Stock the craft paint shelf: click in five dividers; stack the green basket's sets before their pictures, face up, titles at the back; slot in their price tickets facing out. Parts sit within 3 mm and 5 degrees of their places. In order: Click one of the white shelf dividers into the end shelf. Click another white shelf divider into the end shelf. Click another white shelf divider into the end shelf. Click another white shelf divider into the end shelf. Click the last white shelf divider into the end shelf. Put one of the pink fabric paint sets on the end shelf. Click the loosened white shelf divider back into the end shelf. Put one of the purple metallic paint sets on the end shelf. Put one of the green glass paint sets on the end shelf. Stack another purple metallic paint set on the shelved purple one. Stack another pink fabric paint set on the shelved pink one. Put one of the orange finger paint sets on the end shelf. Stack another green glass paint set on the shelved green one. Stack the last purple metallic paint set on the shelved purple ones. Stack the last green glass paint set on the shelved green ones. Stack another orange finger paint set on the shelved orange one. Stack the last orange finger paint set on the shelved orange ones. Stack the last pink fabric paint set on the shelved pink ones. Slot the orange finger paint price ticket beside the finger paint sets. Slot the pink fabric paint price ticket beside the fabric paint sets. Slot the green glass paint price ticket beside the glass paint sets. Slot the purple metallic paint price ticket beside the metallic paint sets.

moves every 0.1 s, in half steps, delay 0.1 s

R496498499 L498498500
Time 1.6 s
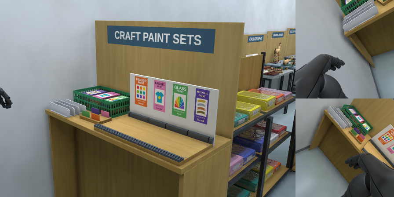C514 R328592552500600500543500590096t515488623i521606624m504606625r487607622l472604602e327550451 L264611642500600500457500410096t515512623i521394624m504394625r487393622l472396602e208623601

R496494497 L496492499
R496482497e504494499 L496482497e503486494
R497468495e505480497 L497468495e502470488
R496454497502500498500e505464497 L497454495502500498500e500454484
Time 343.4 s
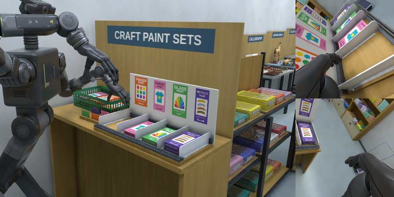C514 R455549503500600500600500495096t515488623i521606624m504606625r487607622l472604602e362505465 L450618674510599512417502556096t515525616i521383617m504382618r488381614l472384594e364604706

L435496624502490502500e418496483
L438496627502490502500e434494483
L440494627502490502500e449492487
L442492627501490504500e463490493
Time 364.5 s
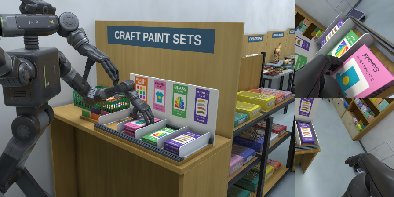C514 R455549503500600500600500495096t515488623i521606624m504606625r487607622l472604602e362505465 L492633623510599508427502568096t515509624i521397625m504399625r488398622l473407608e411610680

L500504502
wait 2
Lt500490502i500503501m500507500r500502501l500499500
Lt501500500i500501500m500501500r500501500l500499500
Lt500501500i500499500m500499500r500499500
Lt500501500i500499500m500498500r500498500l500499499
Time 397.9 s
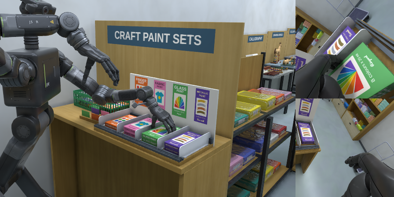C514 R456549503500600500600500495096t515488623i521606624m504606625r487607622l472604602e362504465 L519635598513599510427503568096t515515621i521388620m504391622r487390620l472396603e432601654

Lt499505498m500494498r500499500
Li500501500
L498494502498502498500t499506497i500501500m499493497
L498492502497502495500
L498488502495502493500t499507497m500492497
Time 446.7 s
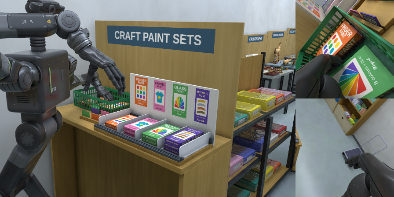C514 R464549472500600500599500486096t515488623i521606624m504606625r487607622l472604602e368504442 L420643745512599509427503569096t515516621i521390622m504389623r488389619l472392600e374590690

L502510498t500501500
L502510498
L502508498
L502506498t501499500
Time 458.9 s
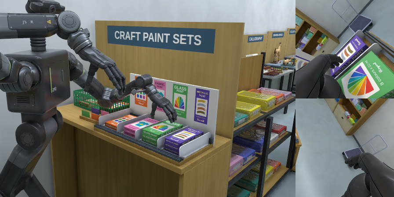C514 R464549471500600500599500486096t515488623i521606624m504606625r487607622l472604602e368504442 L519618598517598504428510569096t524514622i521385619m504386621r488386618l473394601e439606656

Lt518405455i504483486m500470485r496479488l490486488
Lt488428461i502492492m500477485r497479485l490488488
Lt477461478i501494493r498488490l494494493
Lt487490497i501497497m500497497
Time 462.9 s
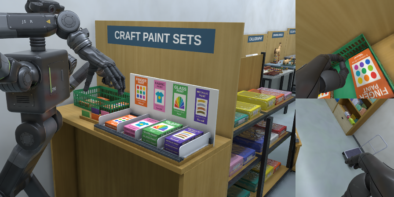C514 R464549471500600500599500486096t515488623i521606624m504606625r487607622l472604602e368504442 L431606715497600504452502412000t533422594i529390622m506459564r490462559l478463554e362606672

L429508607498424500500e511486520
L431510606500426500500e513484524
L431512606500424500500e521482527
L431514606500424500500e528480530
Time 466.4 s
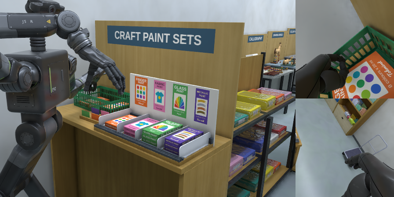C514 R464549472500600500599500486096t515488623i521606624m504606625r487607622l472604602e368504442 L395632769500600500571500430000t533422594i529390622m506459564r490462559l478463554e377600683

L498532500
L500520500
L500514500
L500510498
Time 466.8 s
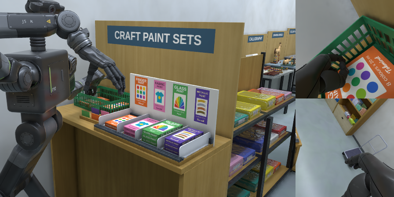C514 R464548472500600500599500486096t515488623i521606624m504606625r487607622l472604602e368504442 L395639769500600500571501430000t533422594i529390622m506459564r490462559l478463554e376602682

L500508498
L502506498
L502504498
L503502496
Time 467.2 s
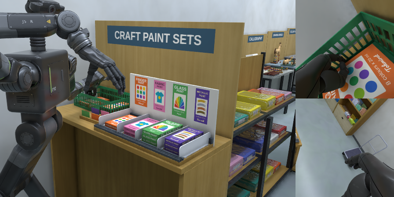C514 R464549472500600500599500486096t515488623i521606624m504606625r487607622l472604602e368504442 L395641770500600500571501430000t533422594i529390622m506459564r490462559l478463554e377602681

L505502495
L507502493
L507500493
L507498493
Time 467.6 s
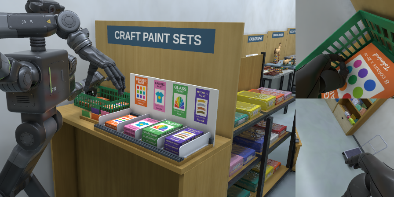C514 R464549472500600500599500486096t515488623i521606624m504606625r487607622l472604602e368504442 L395642769500600501571501430000t533422594i529389621m506459564r490462559l478463554e377603681

L507498493
L507498493
L507498493
L507498493i500502500
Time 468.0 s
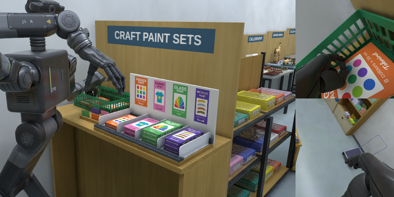C514 R464549472500600500599500486096t515488623i521606624m504606625r487607622l472604602e368504442 L396642768499600501571501430000t533422594i529389621m506459564r490462559l478463554e377603681

L507498493
L507498493i500503501
L507496493
L505490495
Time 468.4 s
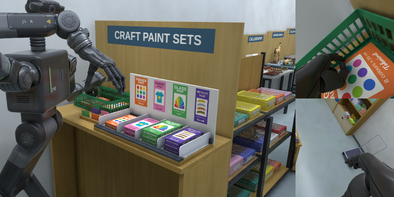C514 R464549472500600500599500486096t515488623i521606624m504606625r487607622l472604602e368504442 L397642767500600501571501430000t533422594i529389621m506459564r490462559l478463554e377604680

L503484496i499502501
L502464498
L502444500
L502428500i500499500
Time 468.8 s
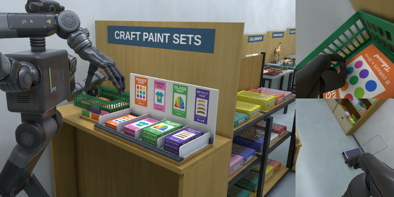C514 R464549472500600500599500486096t515488623i521606624m504606625r487607622l472604602e368504442 L398640766500600500571501430000t533422594i528391622m506459564r490462559l478463554e377604680

L500422498
L500418498
L500418498e495472522
L502432498e497474520
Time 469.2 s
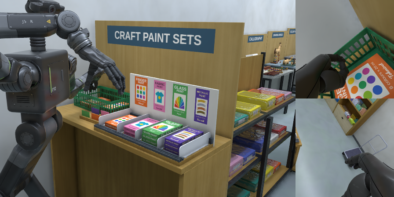C514 R464549472500600500599500486096t515488623i521606624m504606625r487607622l472604602e368504442 L398625767500600501571501430000t533422594i528390622m506459564r490462559l478463554e377600684

L502448498e498478516
L502468498
hold
hold
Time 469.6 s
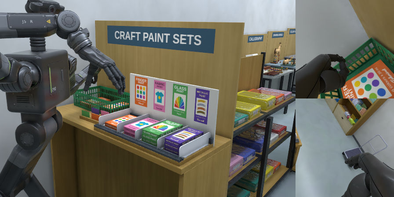C514 R464548472500600500599500486096t515488623i521606624m504606625r487607622l472604602e368504442 L398614767500600501571501430000t533422594i528390622m506459564r490462559l478463554e376595687

L503498496500500500500
hold
Lt500501501i500499499
Lt500512514i499495497m500500508r500500502
Lt498548532i497488493m499488534r499499522l501502510
Lt493587525i494483488m499454550r497473551l499493536
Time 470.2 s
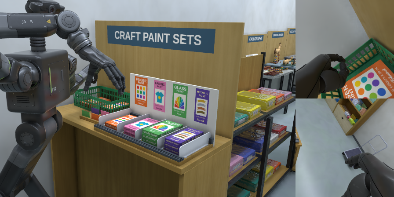C514 R464549472500600500599500486096t515488623i521606624m504606625r487607622l472604602e368504442 L398614767500600500571500430000t533424597i528389621m506460565r490462559l478463554e376595687

Lt483598501i494485488m498418537r496426550l494454550
Lt485572484m499422512r498413525l491414523
Lt493538482l493419493
Lm500481493r501473491
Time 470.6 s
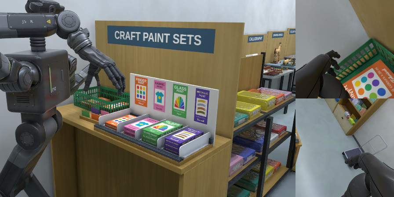C514 R464549472500600500599500486096t515488623i521606624m504606625r487607622l472604602e368504442 L398614767500600500571500430096t519523617i522372608m504388616r487401617l475422607e376595687

Lt502504496m500494497r500488494
Lr500493496l499496495
hold
Lt496498499i500501501m500502501r500501501l501502502
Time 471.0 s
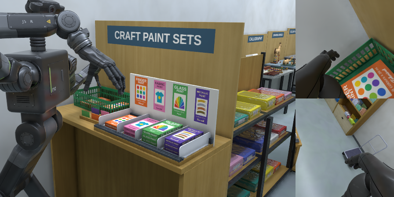C514 R464549472500600500599500486096t515488623i521606624m504606625r487607622l472604602e368504442 L398614767500600500571500430096t519537608i521370607m504369608r487371606l470377586e376595687

L508502503t496493506i500507506m500508506r500508507l502505506
L517510506498500498500t496488510i500512510m500512510r500512510
L521530509t499492506i500502501m500501500r500504504l500501501
L519554507t500502497i499500500m500500501r500501501l500501501
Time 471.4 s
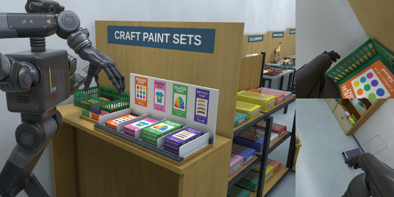C514 R464549472500600500599500486096t515488623i521606624m504606625r487607622l472604602e368504442 L399615767500600500571500430096t515531612i521376612m504376614r487376611l471381590e378595687

L512576504t500501499i500503503m500503503r500502501l500503503
L506584501i500504503m500504504
L502580498t500497502i500506504m500505503
L503566496t500496502
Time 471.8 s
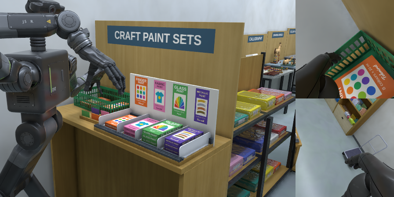C514 R464549472500600500599500486096t515488623i521606624m504606625r487607622l472604602e368504442 L402629769501600499571499430096t515529613i521380615m504379617r487380613l471383593e380599685

L502548498t500495503i500502501m500503501
L502534498t500484507i500509503m500506501
L502526498t500501499i500499500m500500501
L500526498t500498501i500501501m500501501
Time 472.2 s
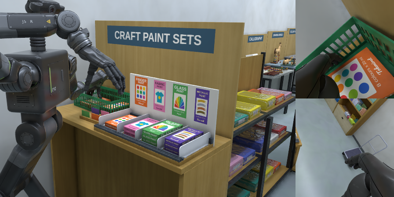C514 R464549472500600500599500486096t515488623i521606624m504606625r487607622l472604602e368504442 L402640769501600499571499430096t515522617i521384617m504383618r487381614l471384594e381602682

L500522498t500494502i500503501m500502501r500506504l500506504
L500516498t500502499i500498499m500499499r500501501l501500500
L502508498t500504498m500498499l500499499
Lt499506497r500497498
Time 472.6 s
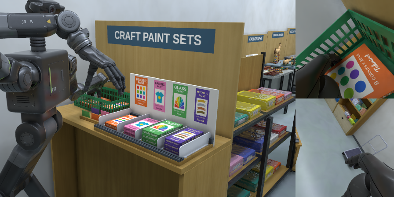C514 R464549472500600500599500486096t515488623i521606624m504606625r487607622l472604602e368504442 L402645769501600500571499430096t515520618i521385618m504385619r487384616l472388596e381603682

Lt500503499
Lt500501500
hold
Lt500499500
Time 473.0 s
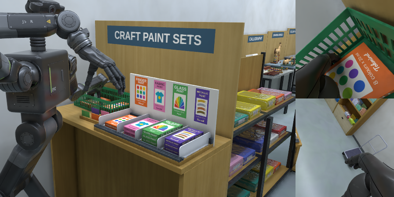C514 R464549472500600500599500486096t515488623i521606624m504606625r487607622l472604602e368504442 L402646769501600499571499430096t515525616i521382617m504382618r487381614l472385594e381603681

hold
hold
L500496498e494496503
hold
L502496498
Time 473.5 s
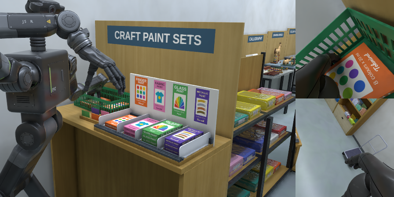C514 R464549472500600500599500486096t515488623i521606624m504606625r487607622l472604602e368504442 L402645769501600500571499430096t515524616i521382617m504382618r487381614l471385594e381603682

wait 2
Lt500498502i500504503m500503503r500504503l500503503
L500500498t500491506i500509506m500509506r500510506l500508506
Lt500493504i500504502m500501500r500506504l500505504
Lt500495501m500499498
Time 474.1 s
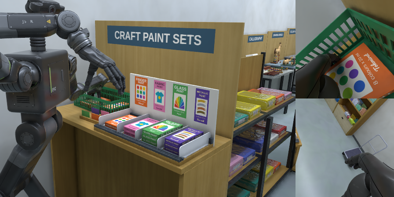C514 R464549472500600500599500486096t515488623i521606624m504606625r487607622l472604602e368504442 L402645769501600500571499430096t515522618i521384618m504385621r487385617l471388597e381603682

Lt501494501m500497497
L502502498t500493502i500504501m500501500r500502501l500502501
Lt500493502i500505502
Lt500493503i500506503m500503502r500503501
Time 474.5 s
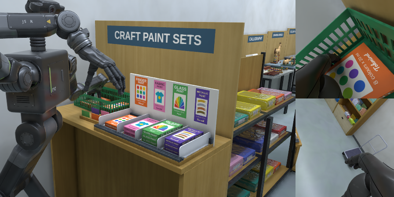C514 R464549472500600500599500486096t515488623i521606624m504606625r487607622l472604602e368504442 L402646769501600500571499430096t515519619i521385618m504384619r487386618l471391599e381603682

Lt500492503i500506503m500502501r500504501
Lt499492503i500507503m500502501
Lt500489504i500509504m500503501l500500501
Lt500488504
Lt500486504i499510504m500503501
hold
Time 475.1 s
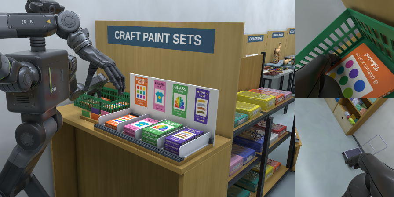C514 R464549472500600500599500486096t515488623i521606624m504606625r487607622l472604602e368504442 L402645769501600500571500430096t515519619i521386619m504387621r487388618l471392600e381603682

Lt500484504i499511504m500504501l500501501
L500498498t500484504i500512504
L500494498
L500488498t499483504i500513504m500505501r501504501
L502480498
L502472498
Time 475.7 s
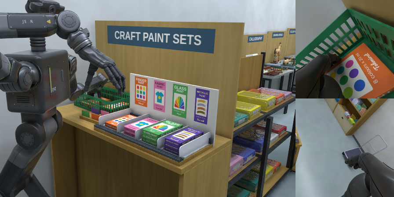C514 R464549472500600500599500486096t515488623i521606624m504606625r487607622l472604602e368504442 L402645769501600500571499430096t516516620i521386619m504387621r487388618l471394601e380603682

L502470498
L502478498
hold
hold
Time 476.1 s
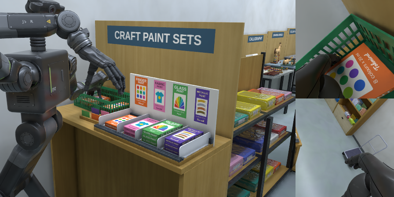C514 R464549472500600500599500486096t515488623i521606624m504606625r487607622l472604602e368504442 L402641769501600500571499430096t516516620i521387619m504387621r488388618l471394601e380602682

hold
L502484498
L500470498t498485504l501501501
L500444498
L503424496
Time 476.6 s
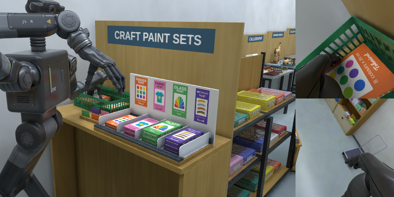C514 R464548472500600500599500486096t515488623i521606624m504606625r487607622l472604602e368504442 L402639769501600500571499430096t515516620i521387619m504387621r488388618l472394601e380602683

L504400499
L503392496500502500500e495464525
L506398487500510500500e487470518
L512416473500522500500e481486507
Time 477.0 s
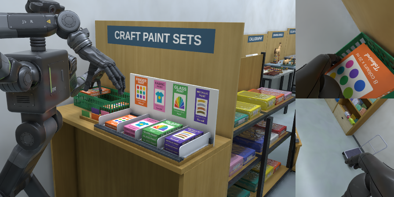C514 R464548472500600500599500486096t515488623i521606624m504606625r487607622l472604602e368504442 L402622769501600500571499429096t515517620i521387619m504387621r488388618l472394601e380597686

L522442457500538500500e471506490
L530464440500552500500
L534484428500562500500t499485503l499501500
L539494423502570500500
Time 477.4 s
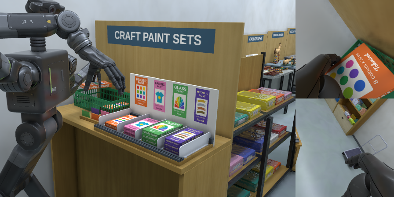C514 R464548472500600500599500486096t515488623i521606624m504606625r487607622l472604602e368504442 L405610761501600500552499415096t515517620i521387619m504387621r488388618l472394601e374597685

L539500419502572500500
L539500419500574500500e451526457
L539500419500574500500e453518459
L542500417500574500500e459514462
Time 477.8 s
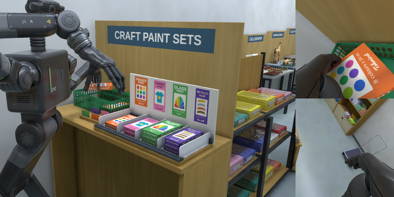C514 R464549472500600500599500486096t515488623i521606624m504606625r487607622l472604602e368504442 L413610746501600500506500400096t515516620i521387619m504387621r488388618l471395601e365604676

L542502413500572500500e465514463
L542502411500572500500e466512467
L543502405500574500500t498487503i500513505m501506502r500505502l500500501
L544500399500576500500
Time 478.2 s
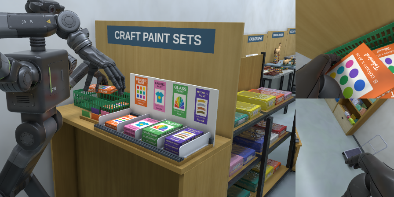C514 R464549472500600500599500486096t515488623i521606624m504606625r487607622l472604602e368504442 L420610729500600501457501410096t515516620i521387619m504387621r488388618l471395601e358606669

L545500393498574502500
L545500391498574502500
L545502389498574502500
L545502389498574500500
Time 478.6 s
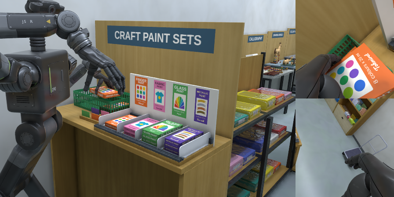C514 R464549472500600500599500486096t515488623i521606624m504606625r487607622l472604602e368504442 L429611708499600501418500443096t515516620i521387619m504388622r488388619l471395602e353607665

L547500389498574500500
L549500390498574500500
L553504390496574501500
L561508391496572501500
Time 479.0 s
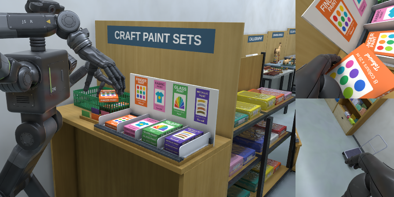C514 R464549471500600500599500486096t515488623i521606624m504606625r487607622l472604602e368504442 L437611687499600502401499490096t515516620i521387619m505388622r488388619l471395602e353606667

L573512393496570501500t498487503m500505501r500506502l500501501
L583516394496566499500
L586522399496564499500
L583524408496558499500
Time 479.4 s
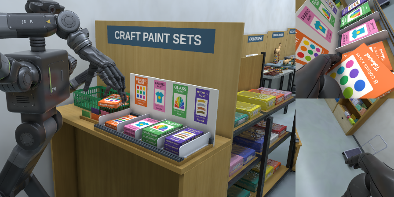C514 R464549471500600500599500486096t515488623i521606624m504606625r487607622l472604602e368504442 L450614665498600501407498538096t515517620i521387619m504388622r488388619l471395602e364603676

L569524427496548499500
L552524446498534498500
L531520468498518498500
L514514486498508498500
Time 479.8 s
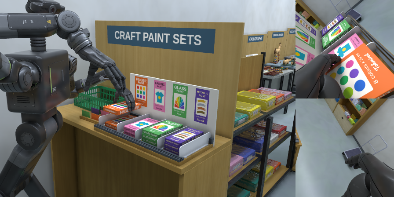C514 R464549472500600500599500486096t515488623i521606624m504606625r487607622l472604602e368504442 L463619650498600500426498567096t515516620i521387620m504388622r488388619l471395602e379600684

L506506497
hold
hold
L502498498
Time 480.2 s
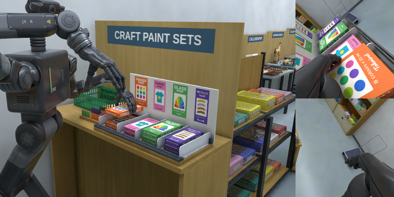C514 R464549472500600500599500486096t515488623i521606624m504606625r487607622l472604602e368504442 L465621649499600500428500569096t515516620i521387620m504388622r488388619l471395602e381601684

hold
L502500498
L502506500498498500500
L502514502
L500522502498498498500
L500526500
